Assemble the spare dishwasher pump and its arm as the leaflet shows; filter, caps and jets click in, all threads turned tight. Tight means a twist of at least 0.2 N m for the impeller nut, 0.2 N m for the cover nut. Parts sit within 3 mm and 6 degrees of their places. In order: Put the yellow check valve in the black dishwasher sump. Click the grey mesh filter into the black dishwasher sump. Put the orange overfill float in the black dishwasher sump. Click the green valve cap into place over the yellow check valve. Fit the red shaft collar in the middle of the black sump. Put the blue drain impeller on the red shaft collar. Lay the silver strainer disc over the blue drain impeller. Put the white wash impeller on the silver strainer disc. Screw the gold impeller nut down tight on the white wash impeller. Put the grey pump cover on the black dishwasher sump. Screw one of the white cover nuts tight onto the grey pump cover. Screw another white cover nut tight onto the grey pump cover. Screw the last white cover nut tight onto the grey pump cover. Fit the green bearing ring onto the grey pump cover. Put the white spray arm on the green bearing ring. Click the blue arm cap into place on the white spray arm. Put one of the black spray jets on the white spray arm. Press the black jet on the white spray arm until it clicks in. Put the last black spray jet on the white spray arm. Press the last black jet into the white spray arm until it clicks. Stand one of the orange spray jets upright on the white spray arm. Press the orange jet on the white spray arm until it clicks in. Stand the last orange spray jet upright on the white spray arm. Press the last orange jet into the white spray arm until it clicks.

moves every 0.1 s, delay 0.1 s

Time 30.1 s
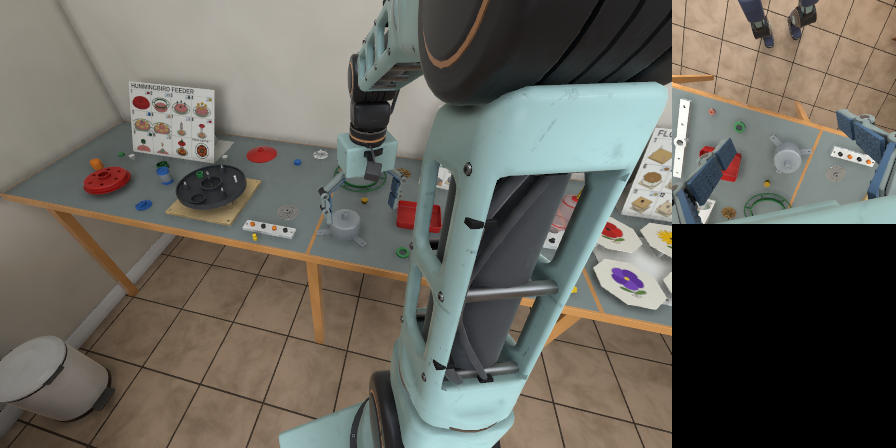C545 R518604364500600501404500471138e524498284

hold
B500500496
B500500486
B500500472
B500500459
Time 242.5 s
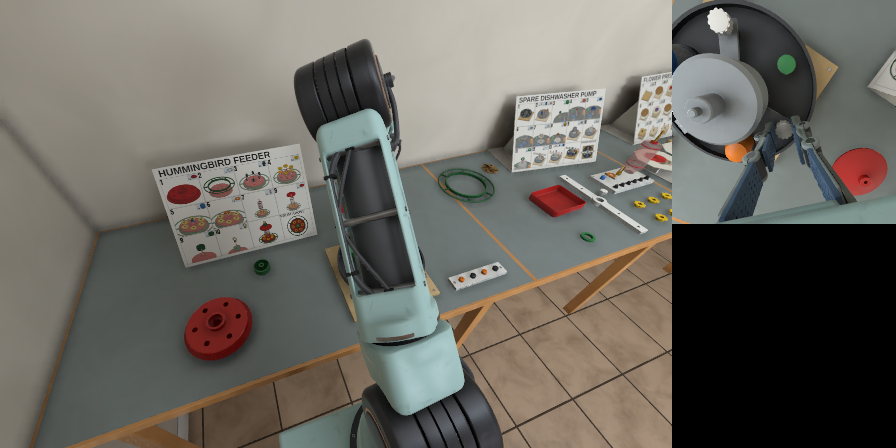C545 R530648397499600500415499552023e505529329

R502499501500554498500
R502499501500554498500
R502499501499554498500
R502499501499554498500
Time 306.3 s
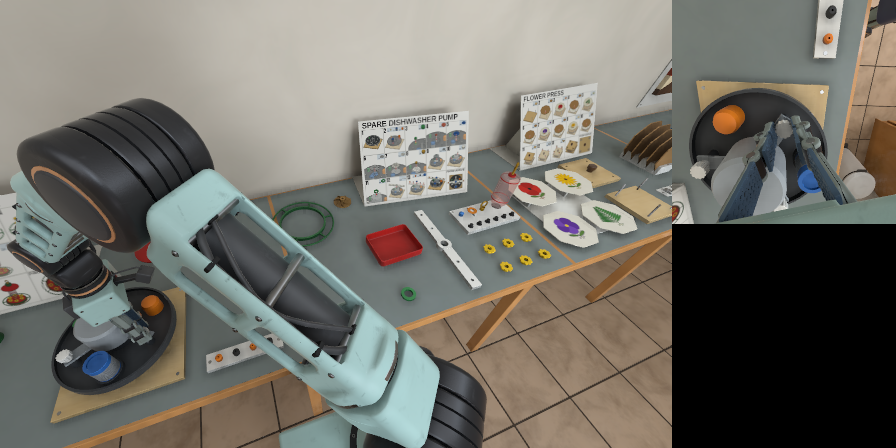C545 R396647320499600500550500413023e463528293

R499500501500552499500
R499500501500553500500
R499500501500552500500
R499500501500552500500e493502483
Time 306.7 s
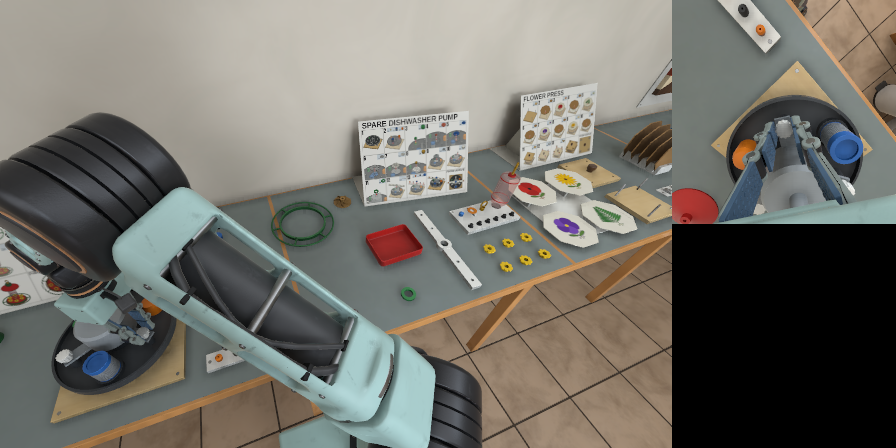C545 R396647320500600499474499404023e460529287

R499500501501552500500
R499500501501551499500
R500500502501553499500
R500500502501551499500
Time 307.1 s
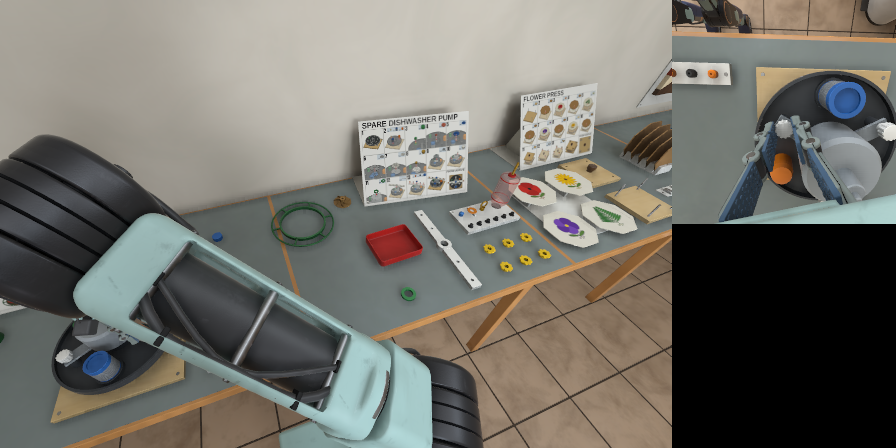C545 R395647320500600499413499451023e457530280

R500500502501551499500
R500500502501553499500
R500500502501552499500
R500500502501551499500
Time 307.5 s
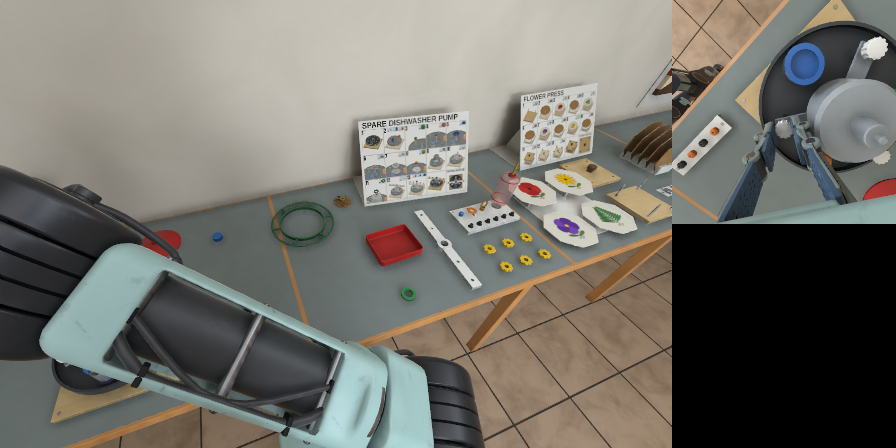C545 R395647320499600499404499527023e455531274

R500500502500552498500e491510483
R500500502500554499500
R500500502501554499500
R501500503501553499500
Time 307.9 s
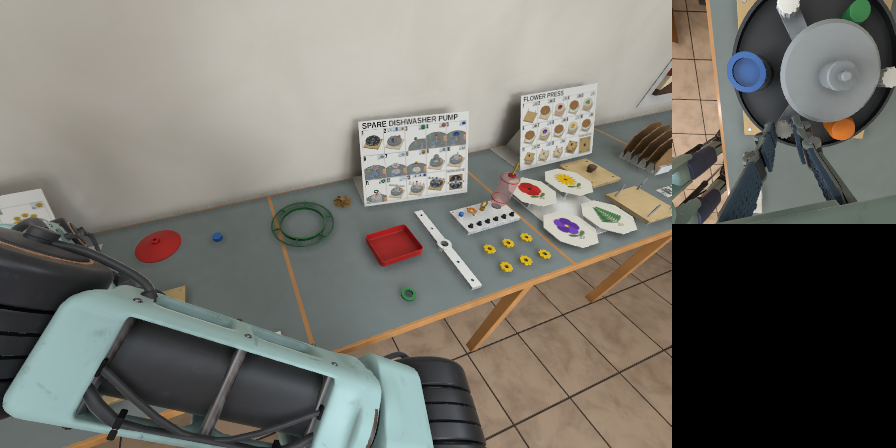C545 R395648320499600499450500587024e452535268

R501500502501550499500
R501500502501531500500
R501500502500511500500
R501500502500503500500
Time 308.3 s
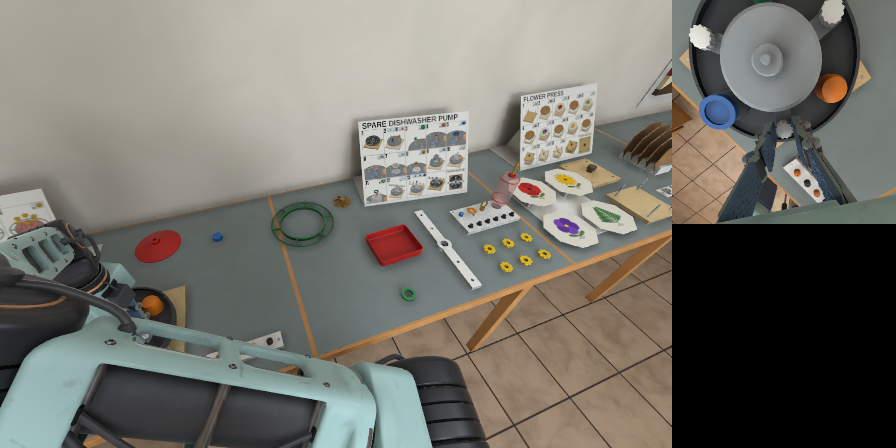C545 R395648320499600500513500599024e449538263

hold
R501500502500503500500
R501500502500517500500
R501500502500529499500
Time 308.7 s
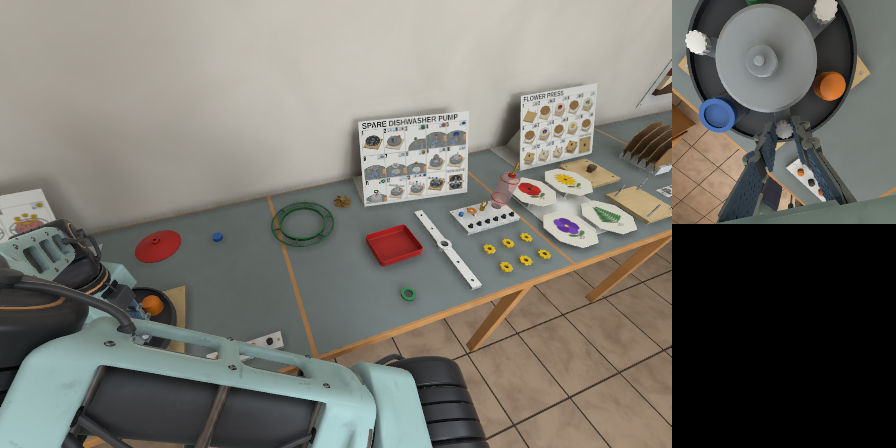C545 R395648320499600499517501599023e449538263

R501500502501522499500
R501500501501509500500
hold
hold
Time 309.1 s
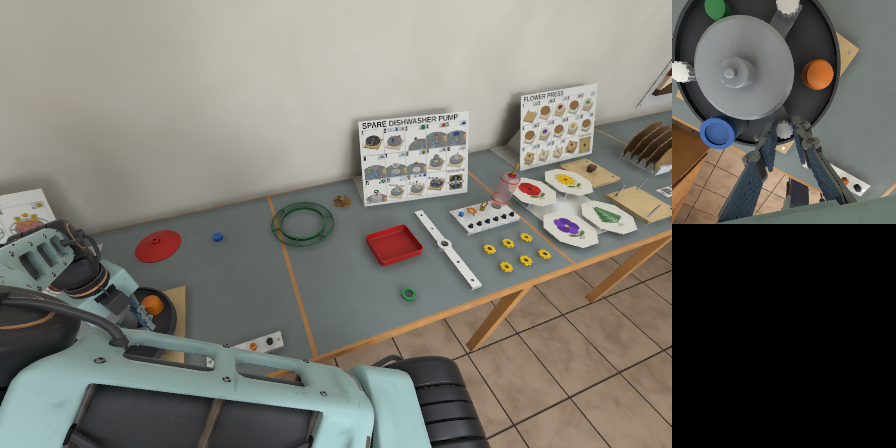C545 R395648320499600500543500590023e449539261

R501500501500501499510
hold
hold
hold
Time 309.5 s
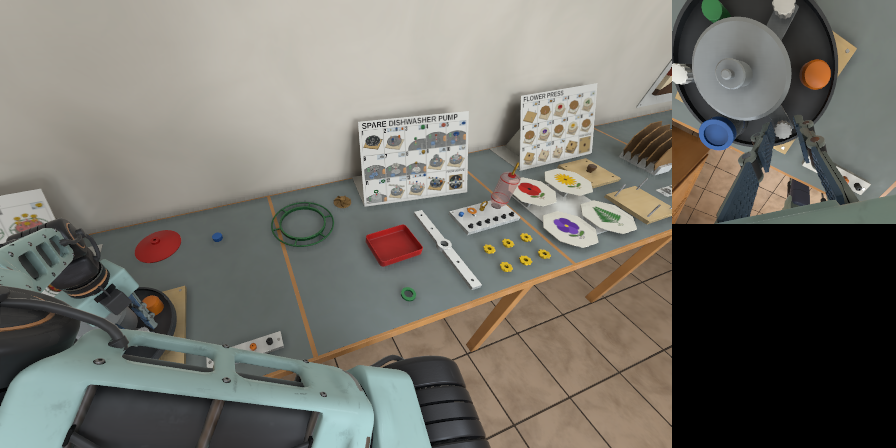C545 R395647320500600500544500590034e448540261

R501495500e501499497
R501486500e503495497
R506478501500497500500e508487498
R517474504500493500500e514479499
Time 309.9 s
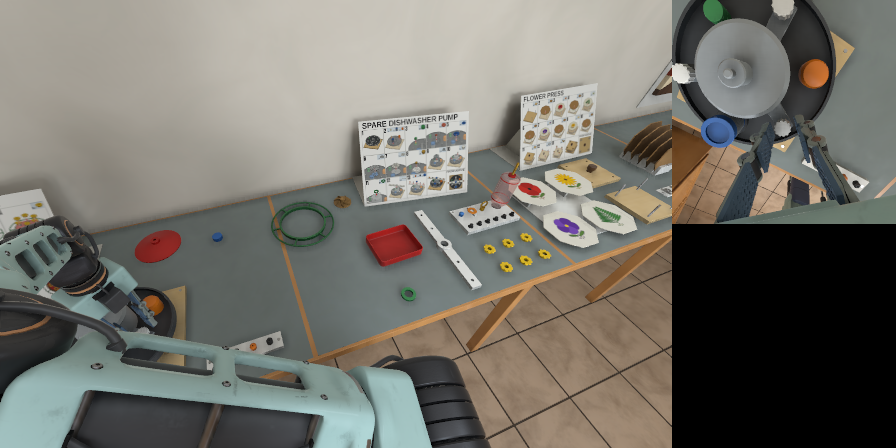C545 R396645320500600500544500590033e449539260

R530478508500488500500e519474501
R540488510499483500500e521473504
R545497511499481500500
R546501511500480500500
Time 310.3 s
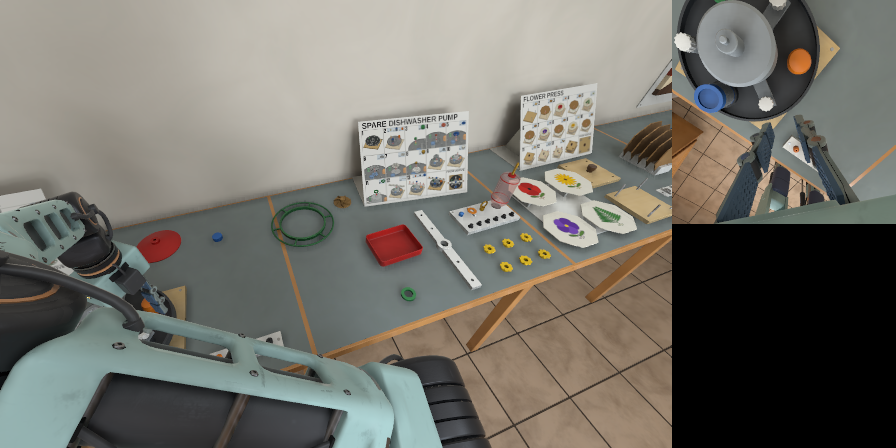C545 R408636323499600500527500596033e456528261

R547503511500480499503
R547505511500480499500
R546506512500481499500
R546505511500481499500
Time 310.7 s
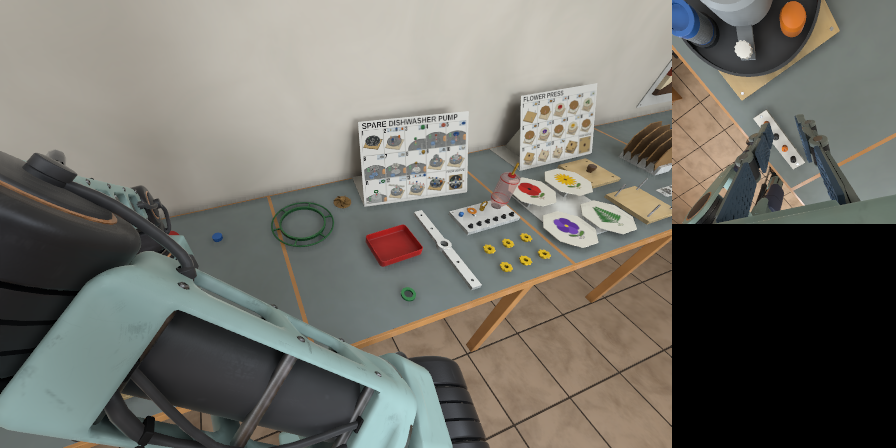C545 R428638328499600500497500600036e466518266

R547505511500480499503
R548505512500480500500
R547505512500480500500
R546504511500480499500
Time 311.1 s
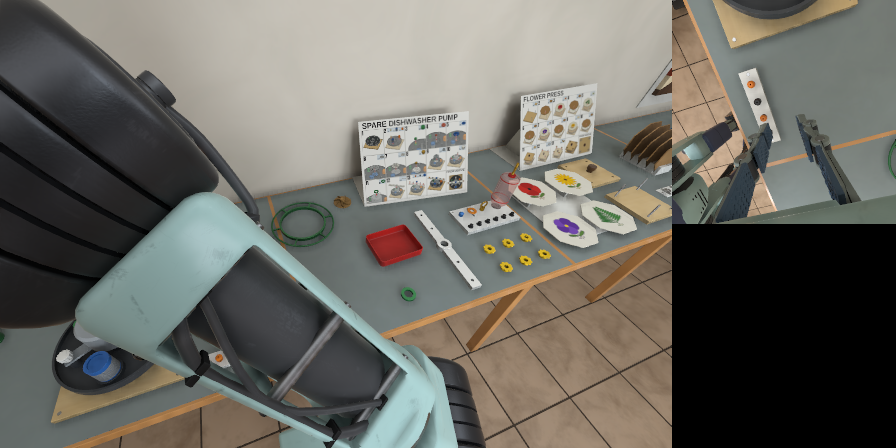C545 R449640332499600500468500595039e476512273

R546504511500480499504
R547505511500480499500e517494515
R547506512500481500500e516496515
R545505511500481500500e518496517
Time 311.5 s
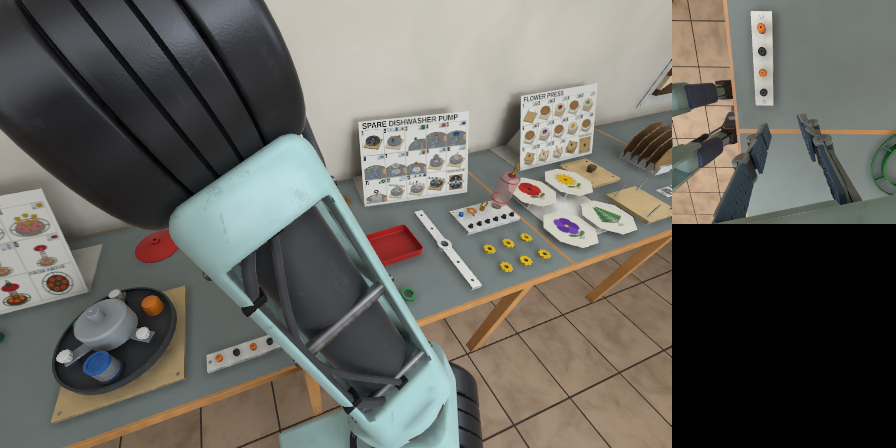C545 R470642337499600500441500581043e485507280

R546505511500480499503
R546505511500480499500
R546505511500480499500
R546505512500481500500
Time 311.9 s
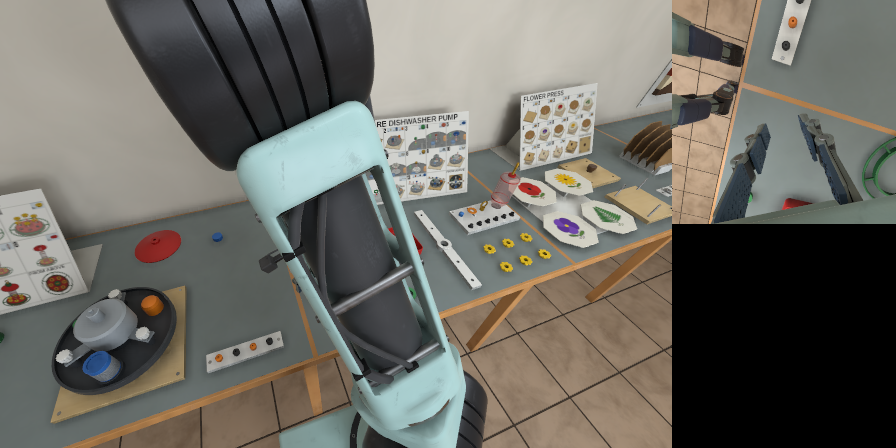C545 R490645341499600500420500560046e494505288

R547506511500480500504
R547506512500480500500
R545505512500480499500
R546505512500480499500
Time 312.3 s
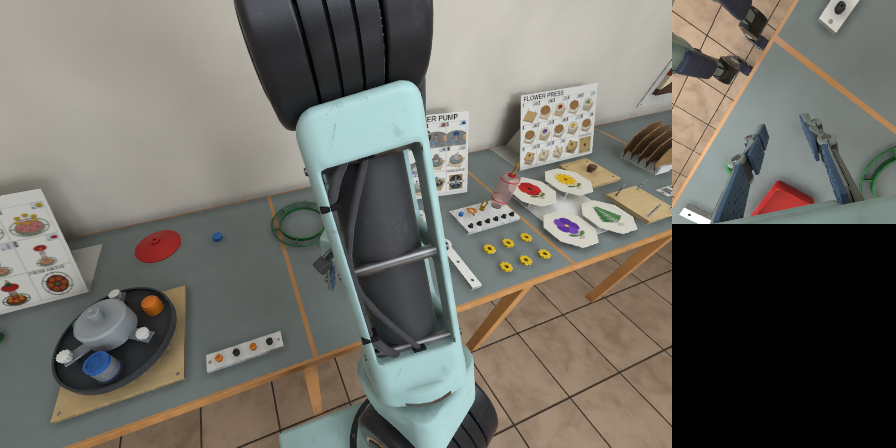C545 R511647346499600500406499533050e503506297

R547505511500480500503
R547506511500480500500
R547507512500480500500
R546509511500481500500e521509520
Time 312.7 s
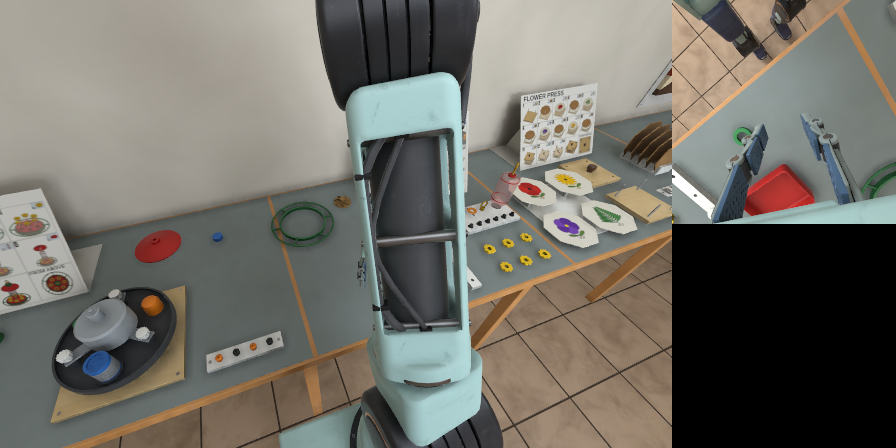C545 R532649351499600499400499503053e513507305

R543513511501482500503e522511522
R539520510501483499500
R530523507500487499500
R516521504500493500500
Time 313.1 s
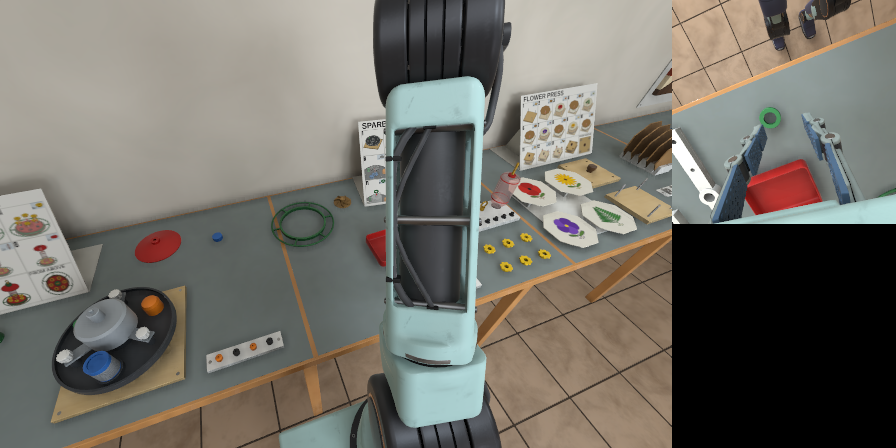C545 R551656355500600499403499475056e524513316

R506514501501497500500
R501506500
hold
hold
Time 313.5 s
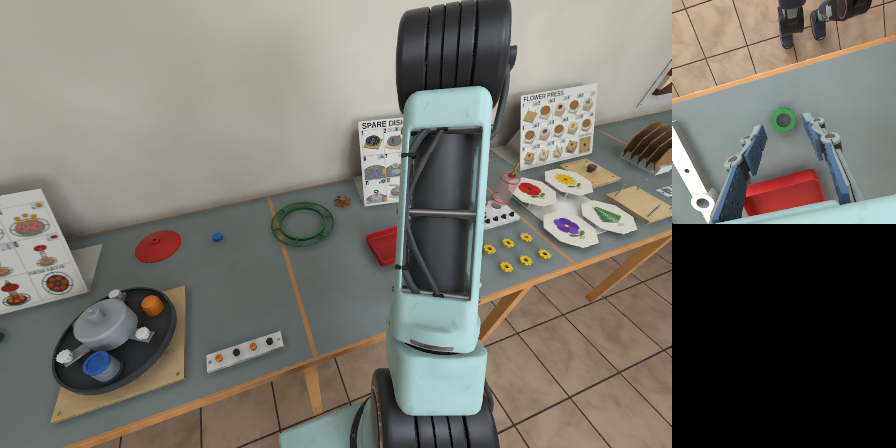C545 R556662356500600499405499469056e529517321

R500500500
R500501500
R500506500
R501511500
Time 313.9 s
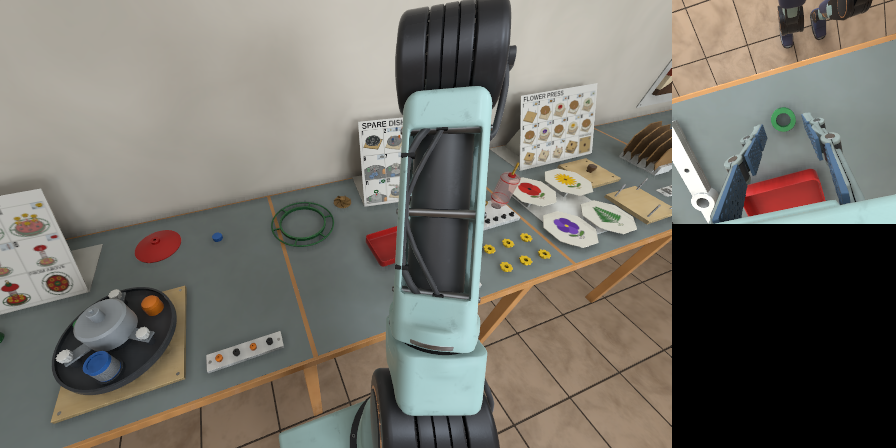C545 R555663356500600500405500469056e529517321

R501515501
R500516501501501499500
R500514500
R500511499500500500500
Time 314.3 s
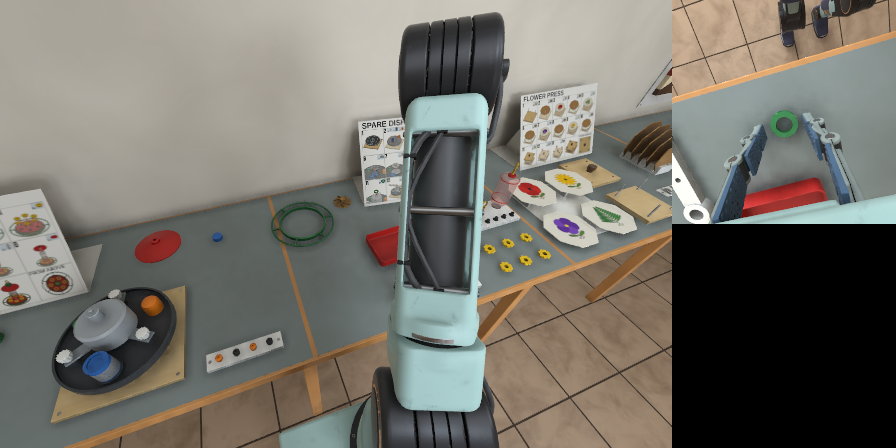C545 R555669356501600500405501469056e531520325

R500506500
hold
hold
R500500500500500500460
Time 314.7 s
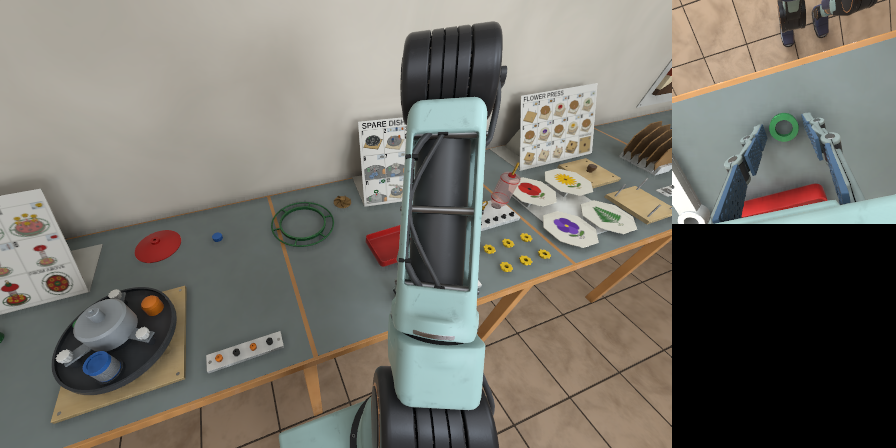C545 R556671356500600500405500469056e532522327

R500500500500500500460
R500500500500500500460
R500500500500500500460
R500500500500500500490
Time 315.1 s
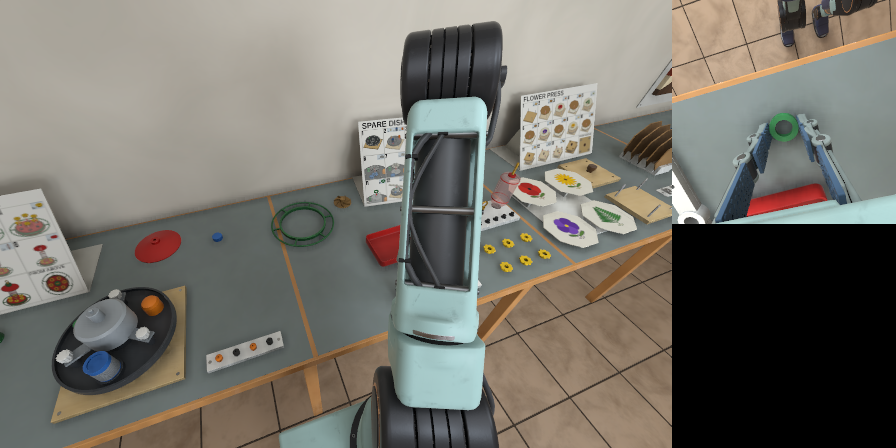C545 R556671356500600500405500469041e532522327

R500500500500500500490
R500499500500500500490
R500492500
R498482499
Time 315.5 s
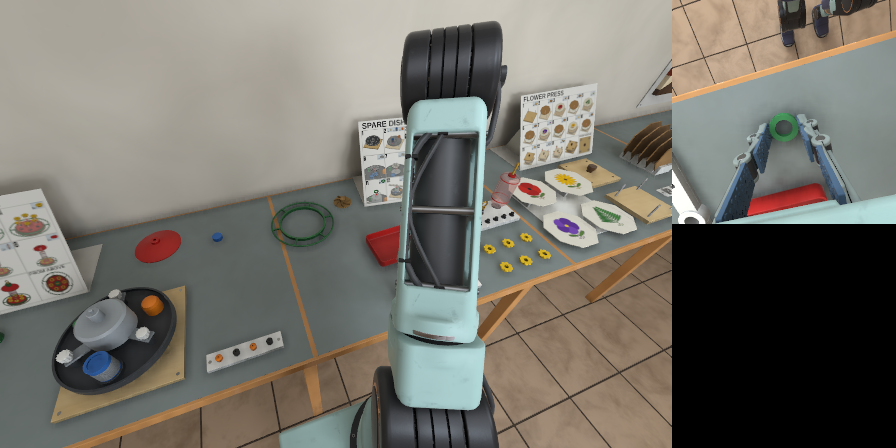C545 R556671356500600500405500469040e532522326

R491471498
R483464497
R472463494
R463468492
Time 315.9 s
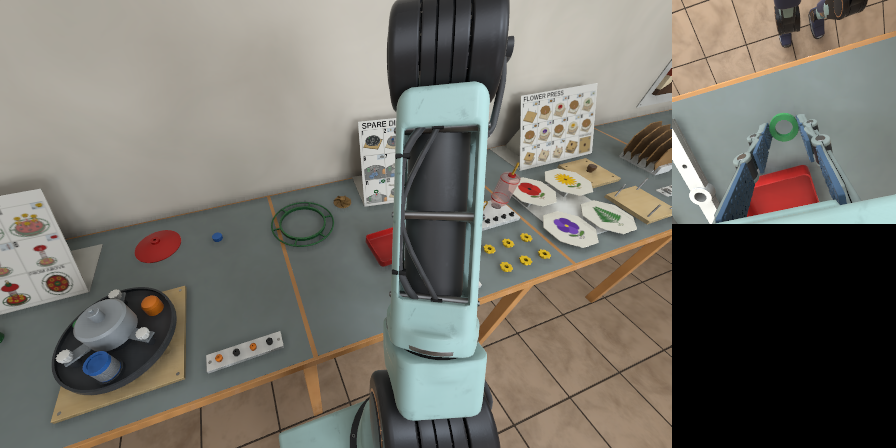C545 R550657356500600501405500469040e526515318

R457475491
R453480491
R451485491
R450488490
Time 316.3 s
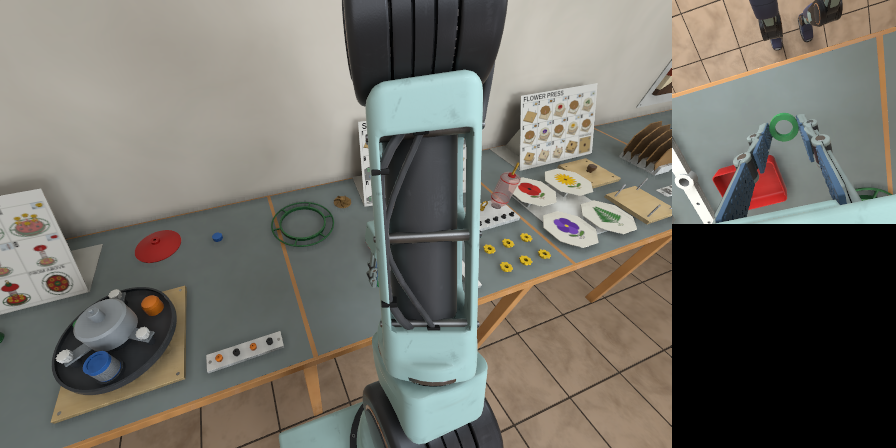C545 R531647352501600500405501469040e516506304

R450491490
R451492490
R450491490
R449491490500500500500
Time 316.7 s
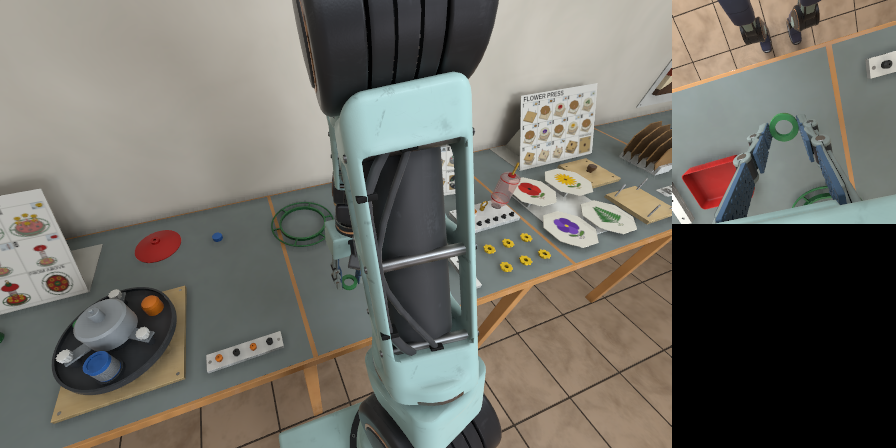C545 R509643348501600500405501469040e509504295

R450492490e484499485
R450492490
R450492491
R450492491
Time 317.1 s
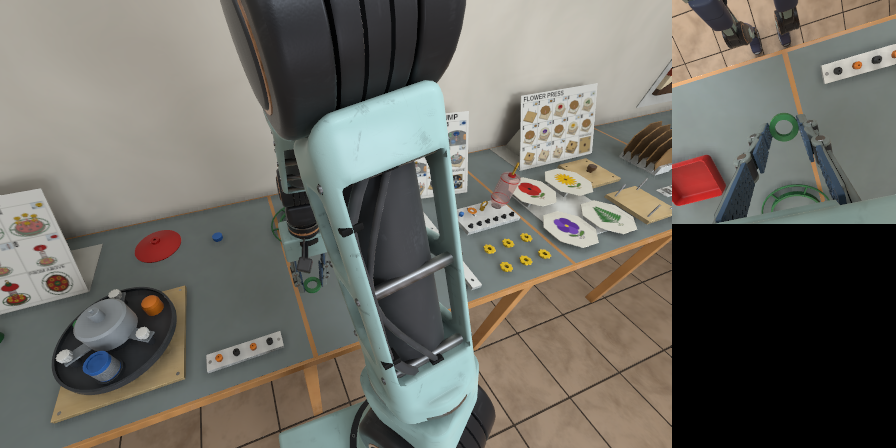C545 R486639344501600500405501470040e502503289

R449492490
R450491490
R449491490
R449492490
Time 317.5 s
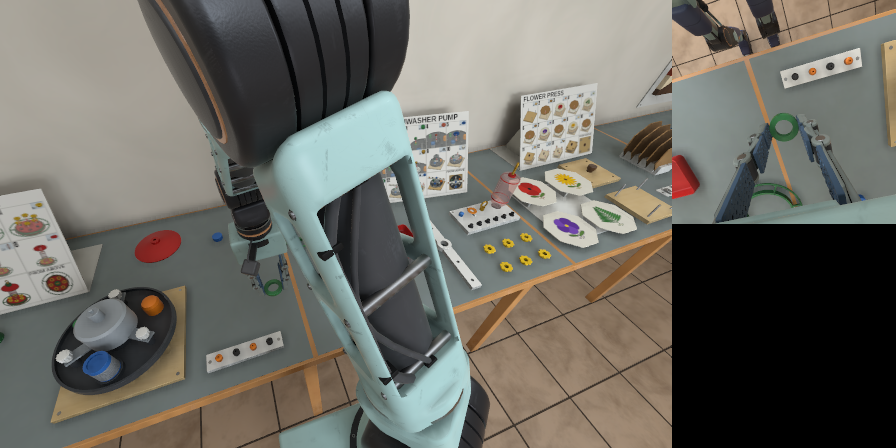C545 R464635340501600500405501469040e495504286

R450493490
R450492490
R450492491e478509494
R451492491
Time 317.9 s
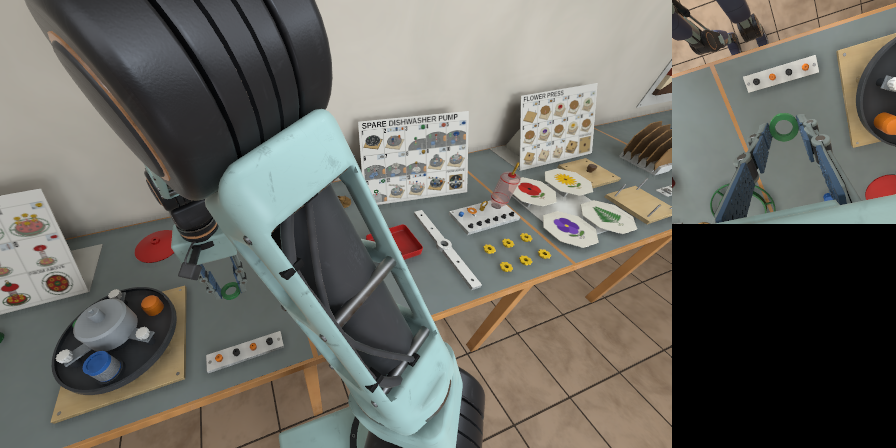C545 R442631336501600500405501469040e487507284

R449492490
R449492490
R449492490
R450492490
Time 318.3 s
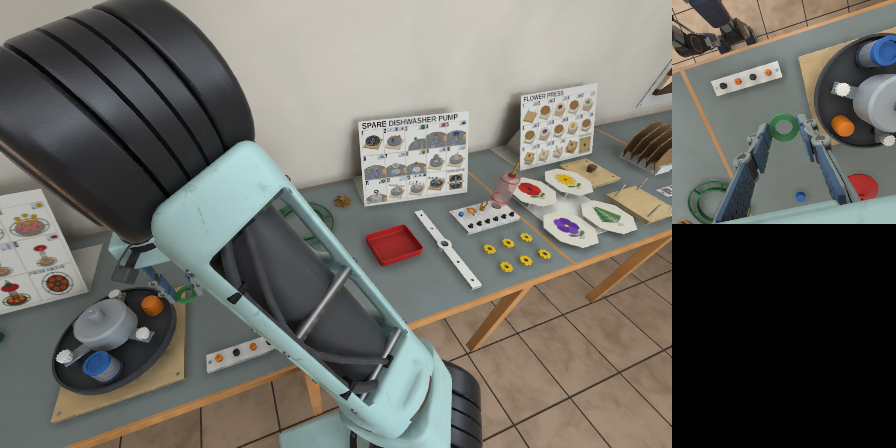C545 R419628332501600500405501469040e477513282

R450492490
R450492490
R449492490
R450494490
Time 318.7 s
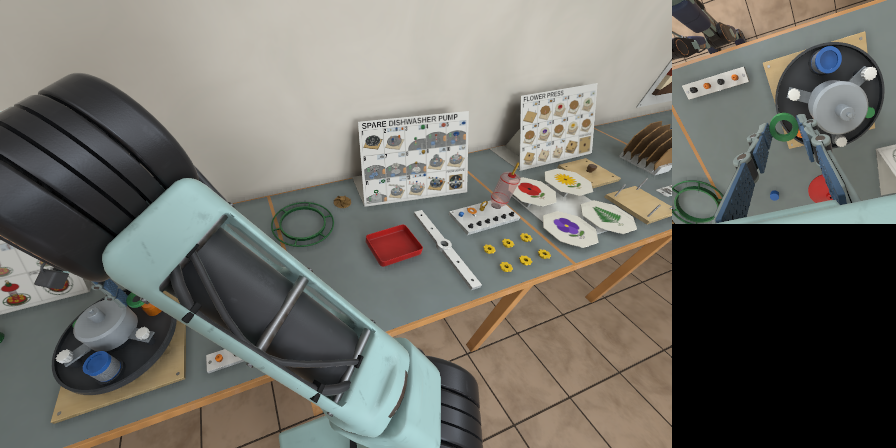C545 R397624328501600500405501469040e466521282

R451498491
R455503492
R470509495
R484512497
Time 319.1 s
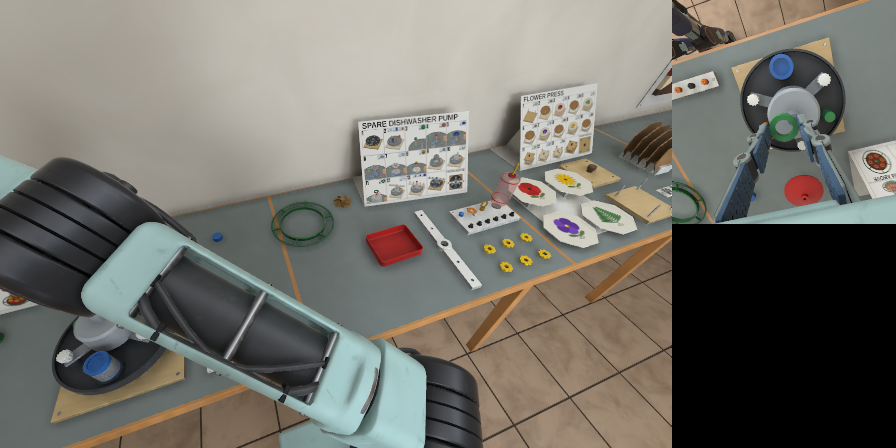C545 R377624324501600500405501469040e454536284

R494508500
hold
hold
hold
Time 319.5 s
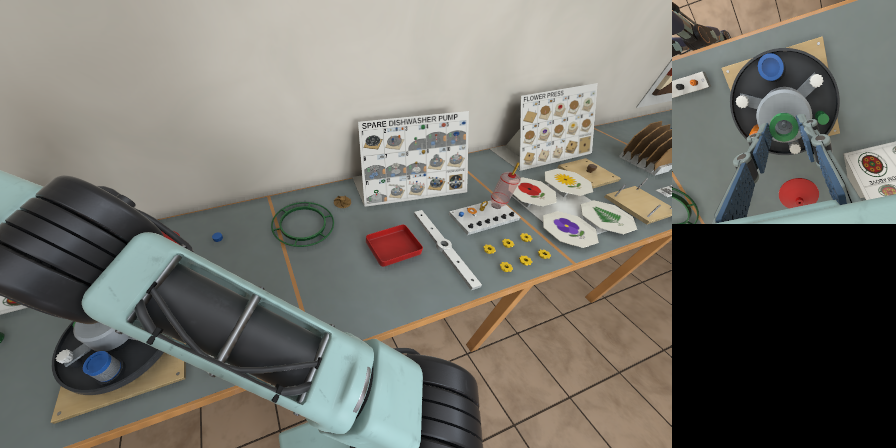C545 R375626324500600500405500469040e451540285

R500503500
R500507500
R500508500
R500506500
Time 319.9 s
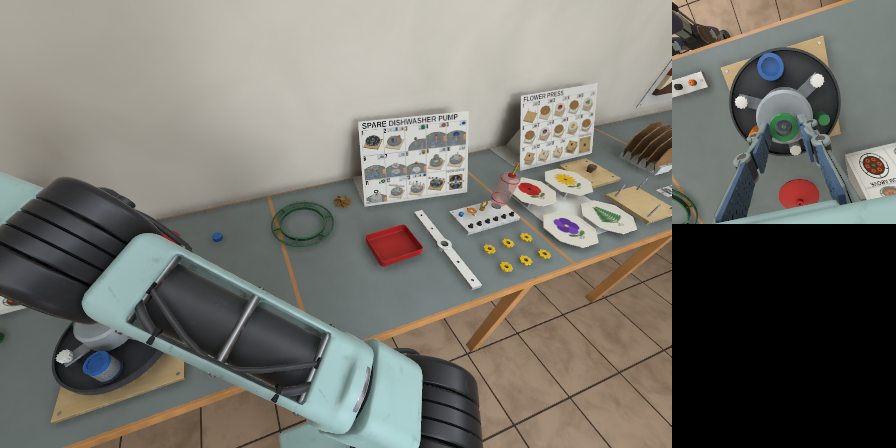C545 R375628324500600500405500469040e451541285

R500506500
R500506500
hold
R500501500
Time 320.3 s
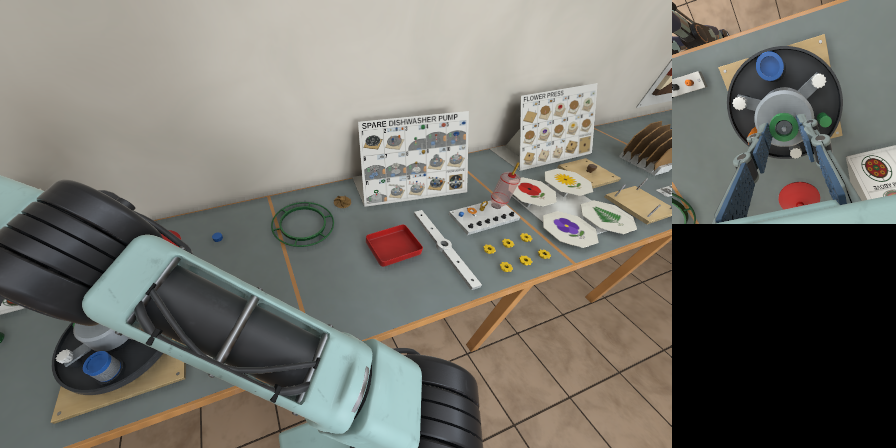C545 R375631324500600500405500469040e450541285

hold
hold
R500507500
R500513500
R500514500
